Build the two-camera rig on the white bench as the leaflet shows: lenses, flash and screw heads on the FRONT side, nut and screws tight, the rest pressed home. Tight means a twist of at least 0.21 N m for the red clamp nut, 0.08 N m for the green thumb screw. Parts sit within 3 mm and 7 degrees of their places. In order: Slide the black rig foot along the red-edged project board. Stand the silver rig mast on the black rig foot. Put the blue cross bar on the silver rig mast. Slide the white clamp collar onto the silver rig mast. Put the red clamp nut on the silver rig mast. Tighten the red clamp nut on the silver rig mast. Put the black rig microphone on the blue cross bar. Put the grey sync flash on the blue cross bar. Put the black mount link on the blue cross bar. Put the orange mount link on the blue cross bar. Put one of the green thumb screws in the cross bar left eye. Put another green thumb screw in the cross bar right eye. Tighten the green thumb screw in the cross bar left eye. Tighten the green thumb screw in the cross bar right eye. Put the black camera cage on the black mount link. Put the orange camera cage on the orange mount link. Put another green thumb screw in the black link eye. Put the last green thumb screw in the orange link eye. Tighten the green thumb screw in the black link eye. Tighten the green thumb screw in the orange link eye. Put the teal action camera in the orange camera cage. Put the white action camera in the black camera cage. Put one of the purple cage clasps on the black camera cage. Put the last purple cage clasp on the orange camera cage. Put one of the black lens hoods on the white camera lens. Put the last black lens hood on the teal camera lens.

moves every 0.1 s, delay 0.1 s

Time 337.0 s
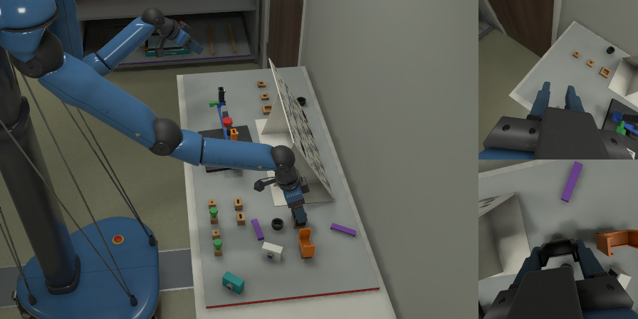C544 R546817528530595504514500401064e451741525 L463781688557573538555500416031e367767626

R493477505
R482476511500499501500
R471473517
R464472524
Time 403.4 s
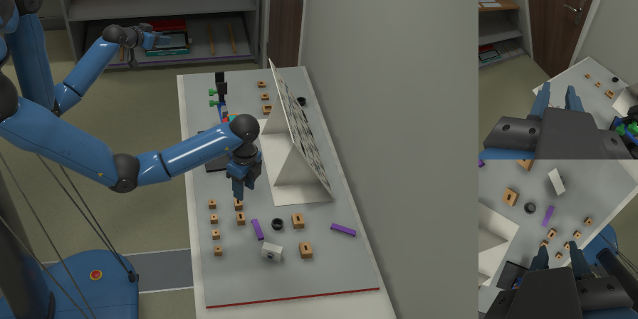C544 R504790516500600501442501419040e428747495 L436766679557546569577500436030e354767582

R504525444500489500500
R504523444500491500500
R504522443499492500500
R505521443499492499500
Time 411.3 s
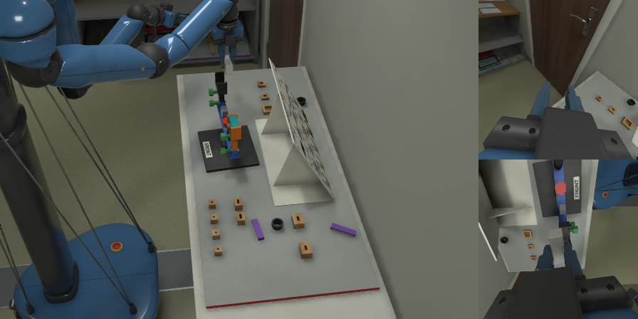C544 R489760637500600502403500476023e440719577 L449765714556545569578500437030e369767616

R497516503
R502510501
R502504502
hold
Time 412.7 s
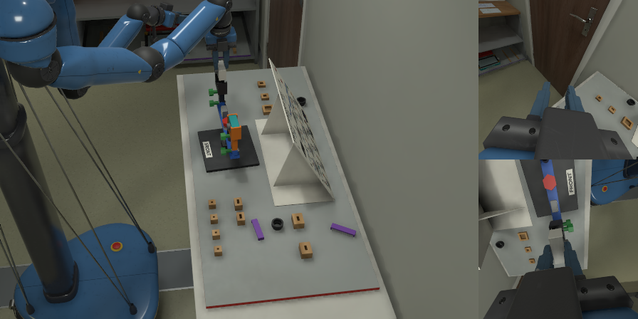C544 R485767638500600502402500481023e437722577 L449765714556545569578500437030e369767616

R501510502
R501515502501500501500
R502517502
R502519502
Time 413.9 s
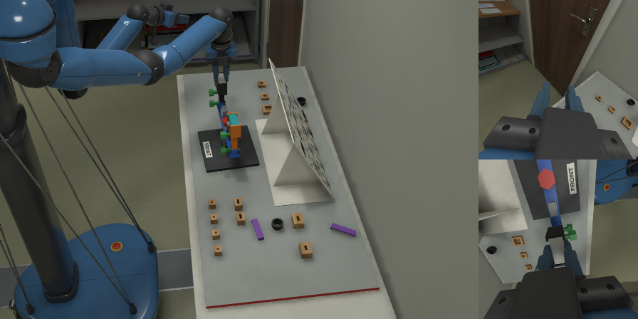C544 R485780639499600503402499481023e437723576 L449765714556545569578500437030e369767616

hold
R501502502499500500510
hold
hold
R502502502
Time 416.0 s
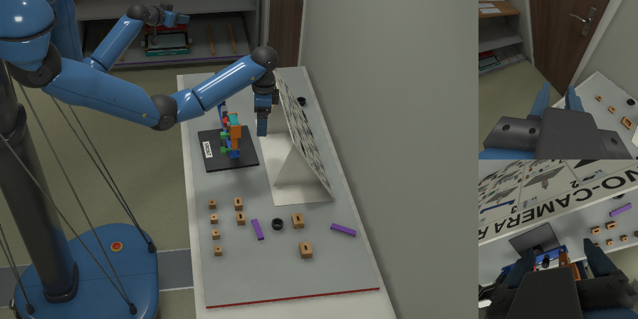C544 R517780577500600501501501400090e448738545 L449765714556545569578500437030e369767616

R499533447499483500500
R498534448499487500500
R498535448499491500500
R497536449499495500500
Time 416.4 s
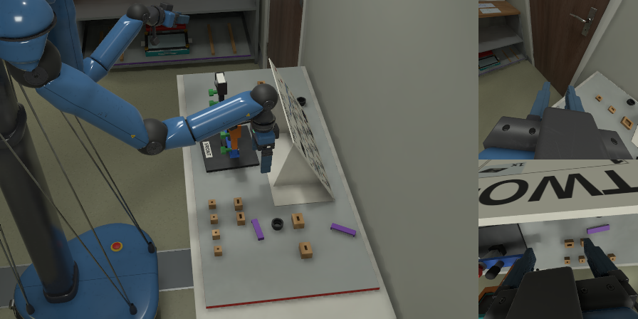C544 R516794553500600500525500403090e442748532 L449765714556545569578500437030e369767616

R497536450
R498537451500500500500
R498538454
R499535465
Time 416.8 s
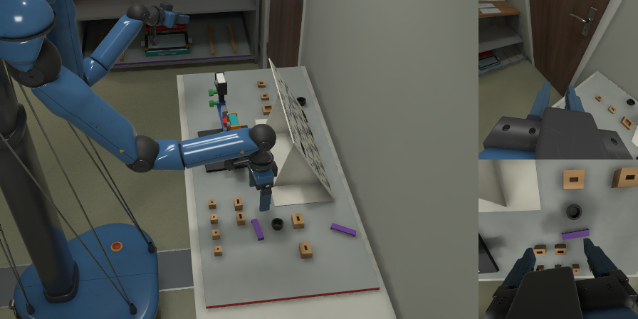C544 R515810530500600501528501404090e437753522 L449765714556545569578500437030e369767616

R501528477
R501516489
R501505498
hold
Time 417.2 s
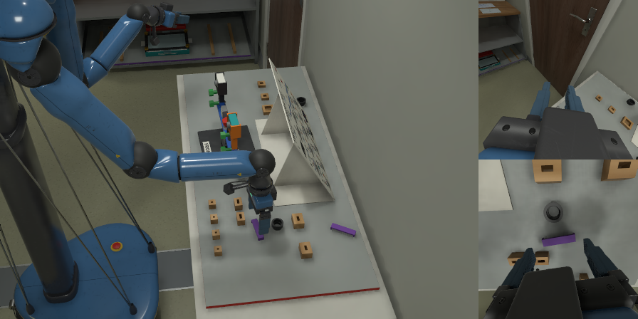C544 R515820521500600500528501404090e436754517 L449765713556545569578500437030e369767616

hold
hold
hold
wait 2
R500500501
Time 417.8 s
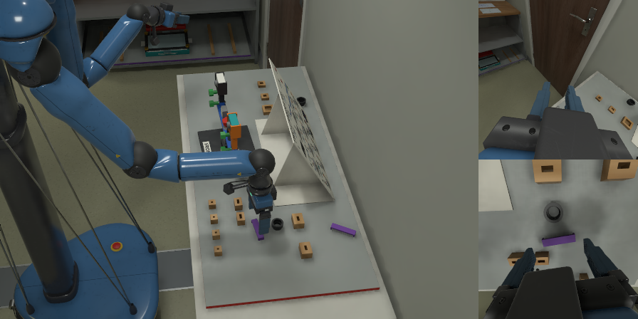C544 R515820521500600500528500404090e436754518 L449765714556545569578500437030e369767616

hold
hold
hold
R501515500
R501528500
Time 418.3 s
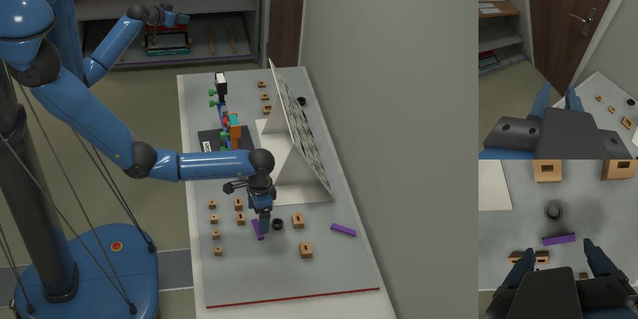C544 R514820521500600500528500404090e436754518 L449765714556545569578500437030e369767616

R500529500
R501523500
R501514501
hold
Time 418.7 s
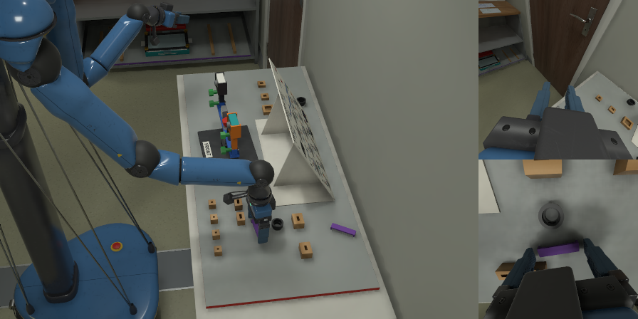C544 R514831521500600500528500404090e438753517 L449765714556545569578500437030e369767616

R500501501
R500501501500500500472
hold
hold
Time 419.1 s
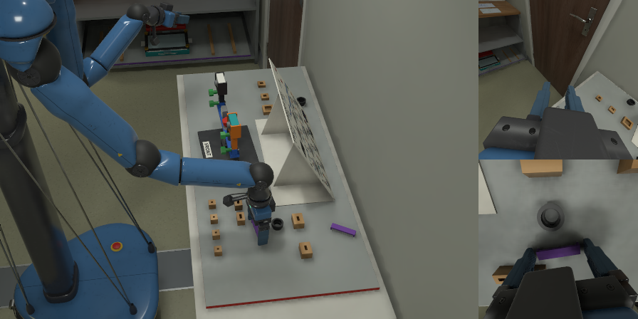C544 R514832521500600500528500404090e438753518 L449765714556545569578500437030e369767616

hold
hold
hold
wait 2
R502488503500500499500
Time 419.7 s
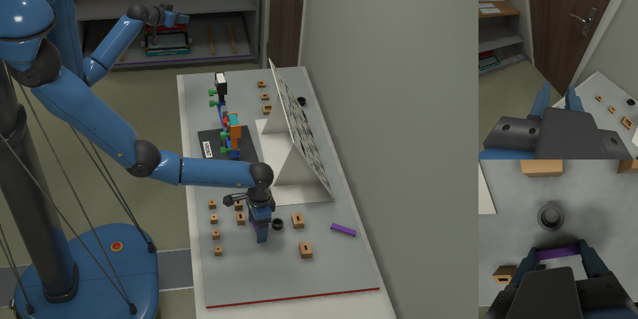C544 R514832521500600500527500404073e438753518 L449765714556545569578500437030e369767616

R504474508500500497500
R507463519500500494500
R509455530501500492500
R509452538502500492500
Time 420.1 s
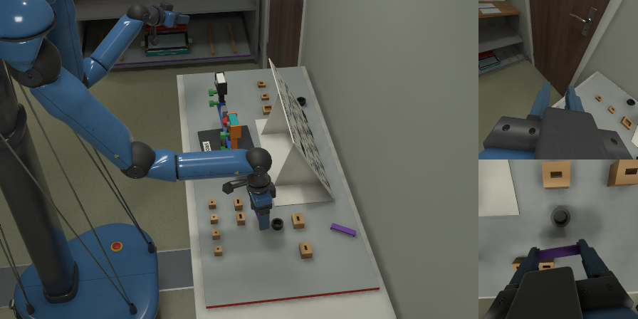C544 R516819526507600501527499404073e434755519 L449765713556545569578500437030e369767616

R509453543502501492500
R507456546503501492500
R506458549504500492500
R503461551505500493500
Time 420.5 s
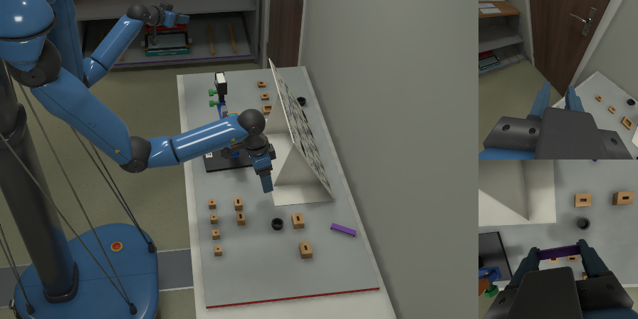C544 R519798545520598504526499404073e432756524 L449765714556545569578500437030e369767616

R501463553505500494500
R499466555505500495500
R496469557506500496500
R493472558506500498500
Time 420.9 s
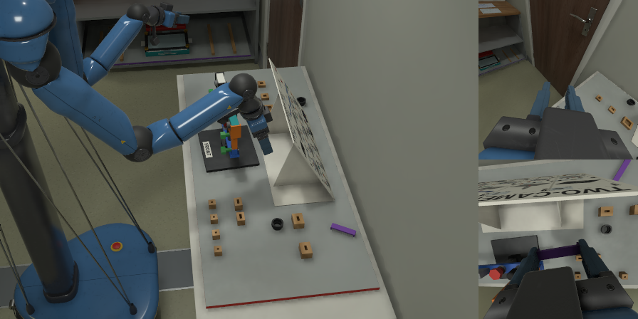C544 R519782568528595511526504404073e433754532 L449765714556545569578500437030e369767616

R491475559505500499500
R488480560505500500500
R484484560505500502500
R480487559503500503500
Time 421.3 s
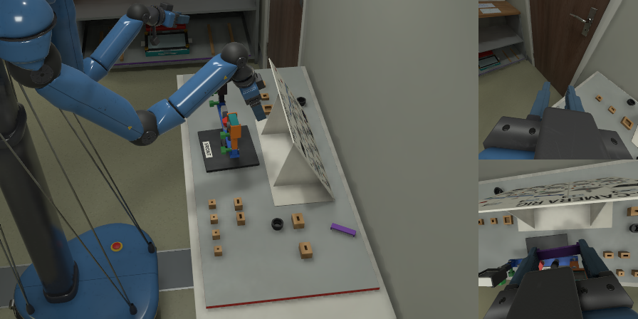C544 R513771594530594519526511404073e435749543 L449765714556545569578500437030e369767616

R477490559502501505500
R474494558500501507500
R470498557498501509500
R466502553494501511500
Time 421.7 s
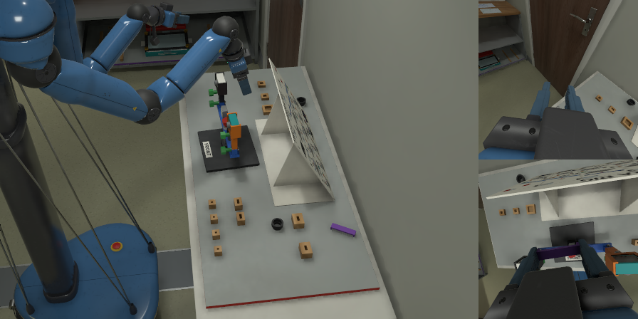C544 R502767619522596519523514404073e436742557 L449765714556545569578500437030e369767616

R464506548491501512500
R468511538489501512500
R474516525488501511500
R486518512493501507500
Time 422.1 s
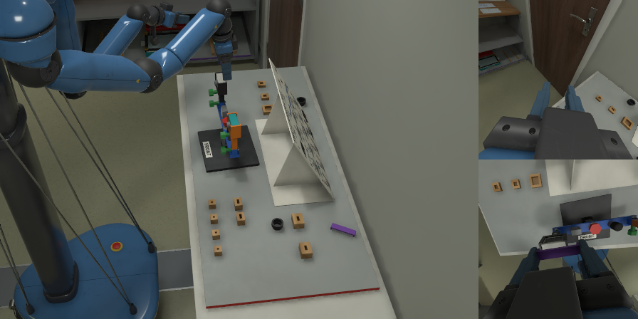C544 R487770637505600505520504402073e436728573 L449765714556545569578500437030e369767616

R497516504498501503500
R501511501
hold
hold
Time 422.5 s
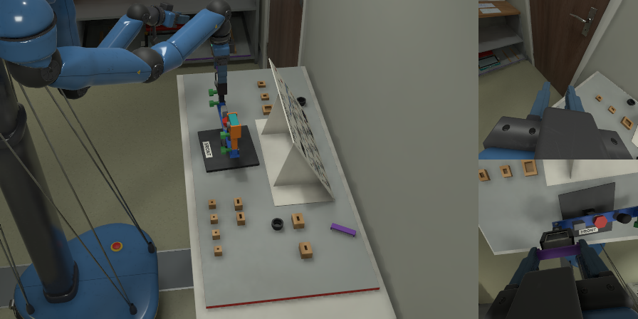C544 R484775639500600501519500402073e436722577 L449765713556545569578500437030e369767616

hold
hold
hold
R502502502
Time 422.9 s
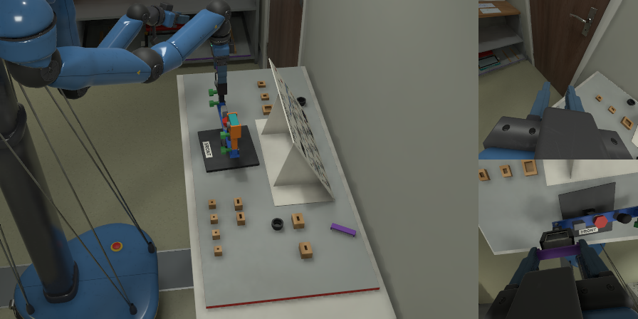C544 R484775639500600501519500402073e436722577 L449765714556545569578500437030e369767616

R503502503
hold
hold
hold
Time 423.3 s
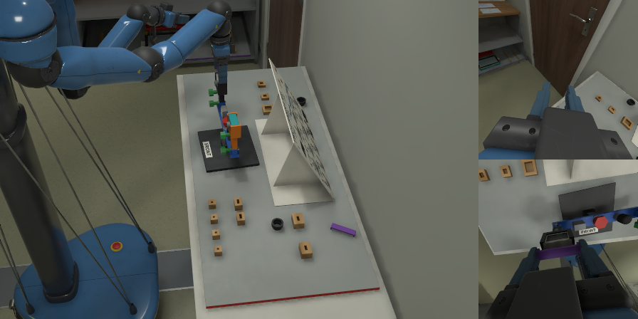C544 R485776639500600500519500402073e437722577 L449765714556545569578500437030e369767616

R501504504495500500500
R501505504492500499500
R501505504494500499500
R501506503
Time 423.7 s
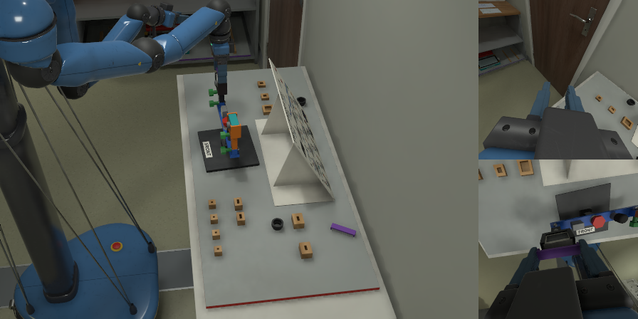C544 R484777640501600493519493402073e437716580 L449765714556545569578500437030e369767616

R503504502
R503503500
R503502500
R502503501501500500500
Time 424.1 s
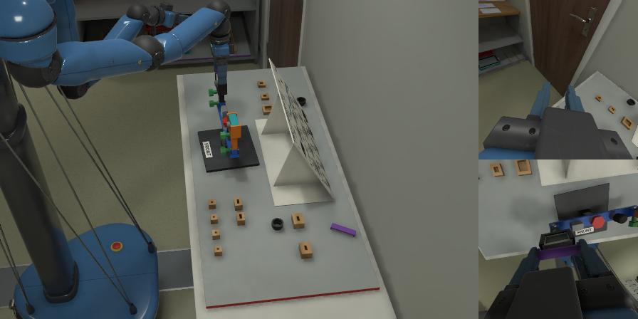C544 R484778639501600492519492402073e437716581 L449765713556545569578500437030e369767616

R502504503504500501500
R502505503507500502500
R502507503
R501508503
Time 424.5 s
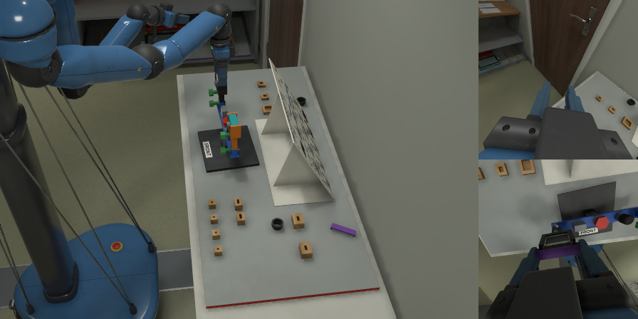C544 R485779639499600499519499402073e437720578 L449765714556545569578500437030e369767616

R501508505499500500500
R501510504498500500500
R501512503
R501515502
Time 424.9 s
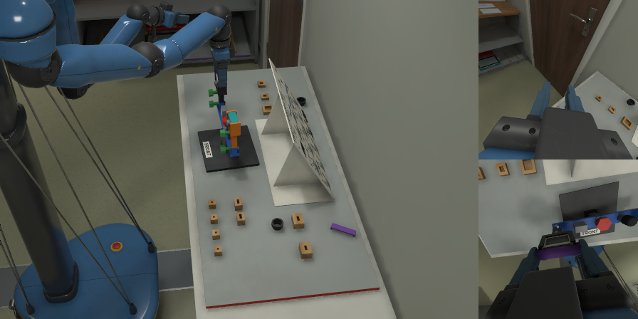C544 R484780640500600499519499402073e437719579 L449765714556545569578500437030e369767616

hold
hold
hold
hold
R501515500
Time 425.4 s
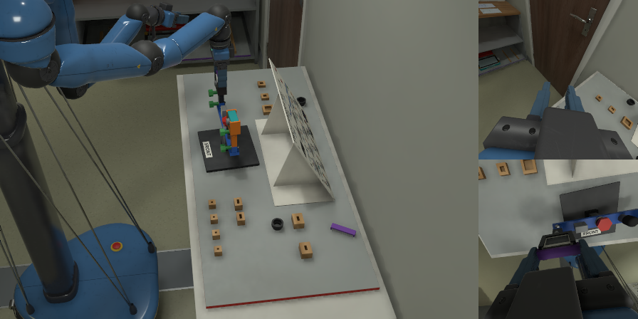C544 R484781641500600499519499402073e437718579 L449765713556545569578500437030e369767616

R501516500
R502516499
hold
hold
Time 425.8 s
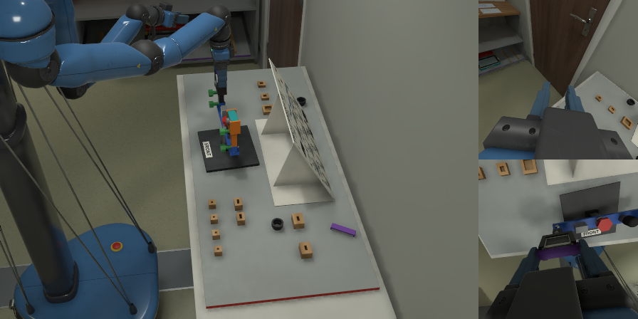C544 R484781641500600499519499402073e437718580 L449765713556545569578500437030e369767616

R502505498499500501500
R502496497500500501510
R502496498501500501500
hold
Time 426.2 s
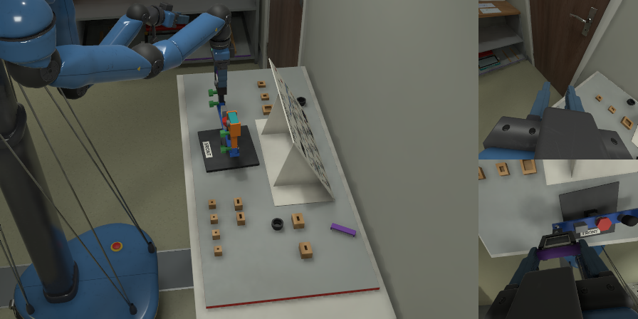C544 R485780640500600500519500402073e437721578 L449766714556545569578500437030e369768616

hold
R500499502499500500507
R502491502
R505482499
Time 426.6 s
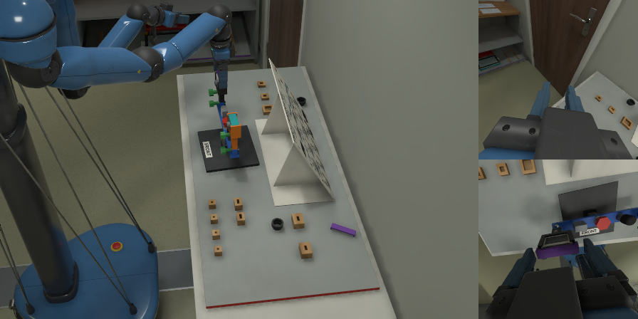C544 R484779639500600500519500402090e437722577 L449765713556545569578500437030e369767616

R513482484
R520488468
R525496456501499500500
R528500449501497499500
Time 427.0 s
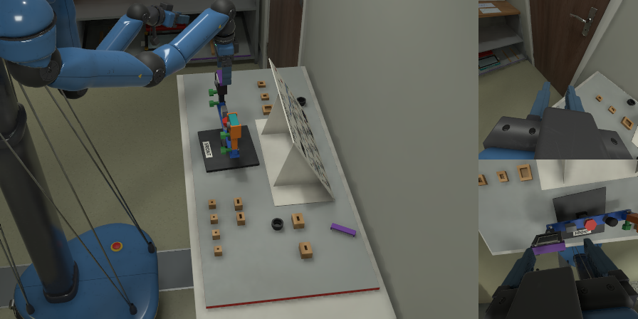C544 R489771632500600500519500402090e438725573 L449765714556545569578500437030e369767616

R529503446501495498500
R528505447502494497500
R527506447503493496500
R527506447503492495500
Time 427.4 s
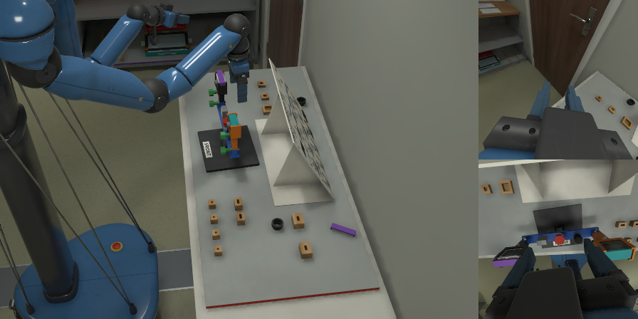C544 R501771608503600504526503403090e441736559 L449765713556545569578500437030e369767616

R527507447503491495500
R526507446504490495500
R525507446504490494500
R525507446504490494500
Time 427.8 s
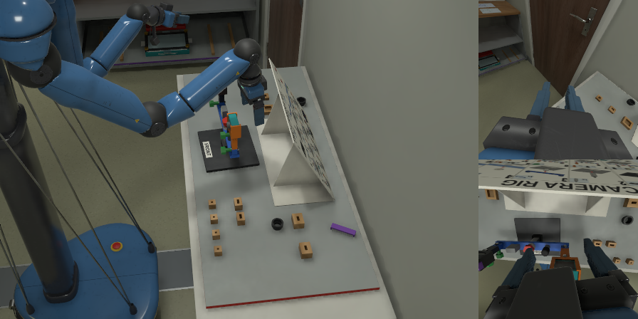C544 R512773584509599511539506408090e442745544 L449765714556545569578500437030e369767616

R525507447505490494500
R525506447505489493500
R524506447505488493500
R524506447505488493500
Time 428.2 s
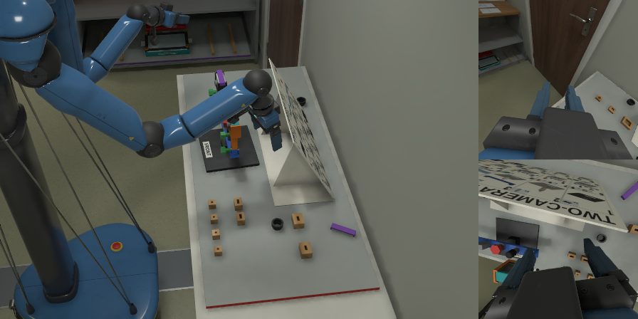C544 R523776559517596520554508416090e442749529 L449765714556545569578500437030e369767616

R524506447505488493500
R524505446505487493500
R524503447506486492500
R525503448507485491500
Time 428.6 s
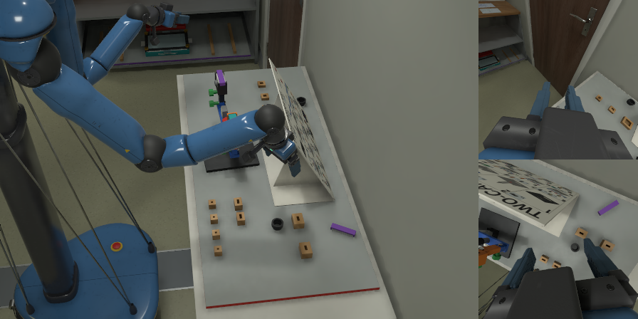C544 R533778535522592532570508429090e445748516 L449765714556545569578500437030e369767616

R525503448507485491500
R525503450507484490500
R522504463506485491500
R517504477505487492500
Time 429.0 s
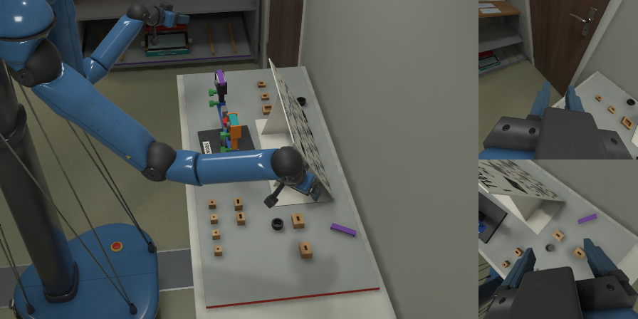C544 R543779512524584548586504449090e452740501 L449765714556545569578500437030e369767616

R509503490503492495500
hold
hold
hold
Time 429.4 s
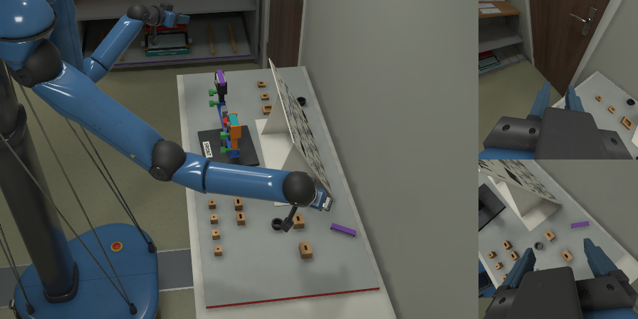C544 R548780505524579556592500461090e457733495 L449765713556545569578500437030e369767616

hold
hold
R501501500
hold
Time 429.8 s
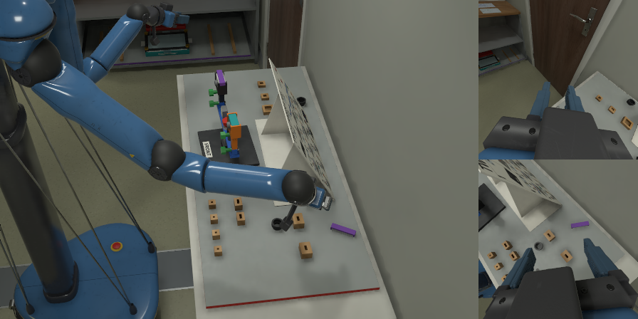C544 R547780505524580555592500460090e457733496 L449765714556545569578500437030e369767616

hold
hold
B502501500
B507502500
B513504499
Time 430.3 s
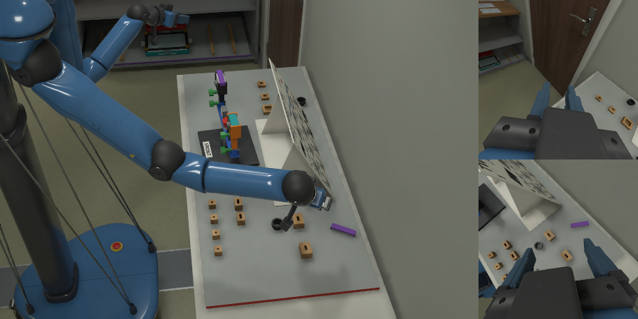C544 R548780505524580555592500460090e457733496 L449765714556545569578500437030e370767616

B520505499
B526507499
B530508499
B531509499
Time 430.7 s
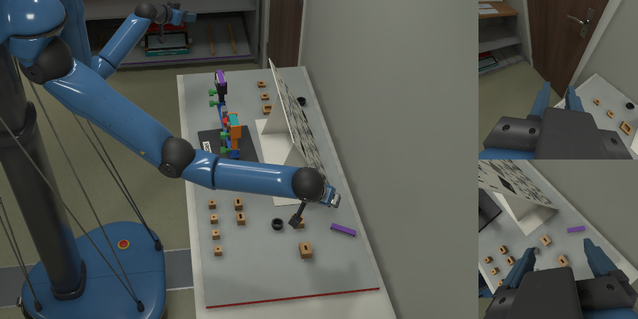C544 R555779508524580555592500460090e465733499 L457765717557545569577500437030e378767620

B532509499
B530508498
B528507498
B523507499
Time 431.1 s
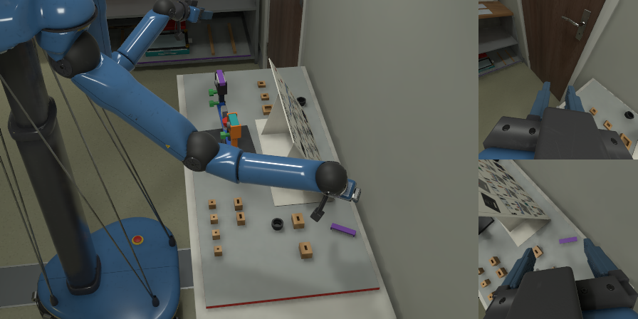C544 R569780513524580555592500460090e478733504 L472766722557545569577500436030e391767625

B518505500
B512503500
hold
hold
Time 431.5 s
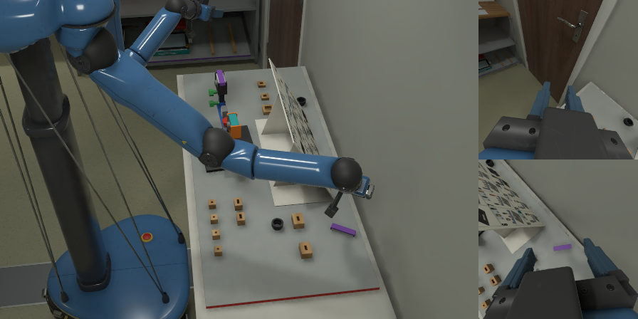C544 R577780516524580555591500460090e486733507 L480766726557545569577500436030e399767629

hold
hold
hold
hold
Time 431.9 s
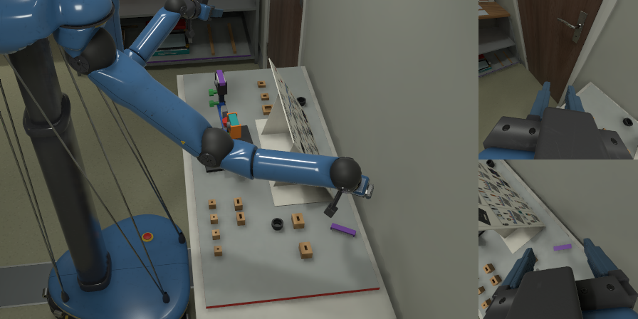C544 R576779515525580555591500460090e486733507 L479765725557545569577500436030e399767629

hold
R501504501e499503498 L501505501e497503497
R500509501e499509497 L500510501e497509497
R500515501e499516497 L500516501e497515497
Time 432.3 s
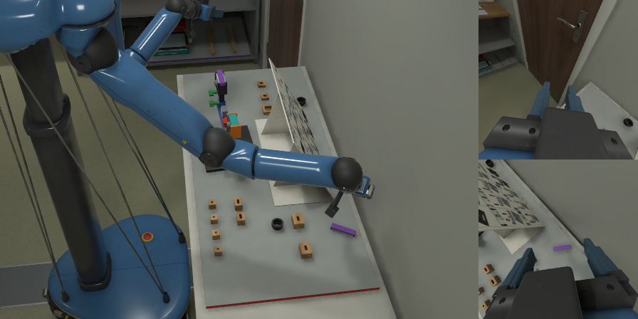C544 R577781516524580555591500460090e486734507 L480766725557545569577500436030e399768629

R501521501e499519497 L501521501e497519497
R502526501e499521497 L501526502e496520496
R502527501e499521497 L501528502e496520496
R501523501e499521498 L501524501e497520496
